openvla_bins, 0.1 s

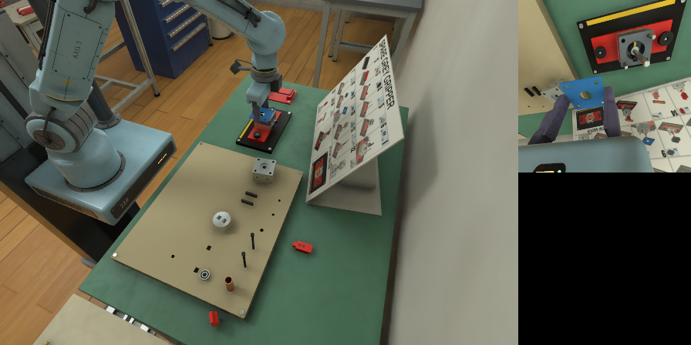R 15 -186 779, 2 64 77, 37 -72 59, 53. Base. Camera 602, -2 -64 -77

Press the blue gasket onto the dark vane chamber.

130 114 137 128 128 128 153 128 128 128
